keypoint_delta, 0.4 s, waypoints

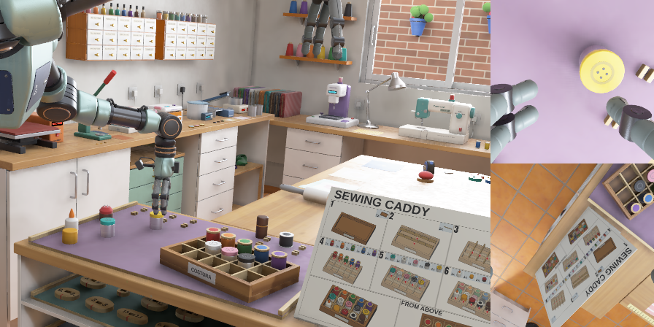R 146 23 1151, 0 100 0, -20 0 98, 126, tips 0 -75 146, 12 74 147, -12 74 147. L -200 510 1701, 0 100 0, 6 0 100, 55, tips 0 37 145, 12 -35 146, -12 -36 146. Base. Camera 1436, 2 21 98, 100 -7 0

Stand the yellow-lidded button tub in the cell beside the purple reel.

R501500500t500500500i500500500m500500500 L481505528501500507500501498t500500500i500500500m500500500 B500500500
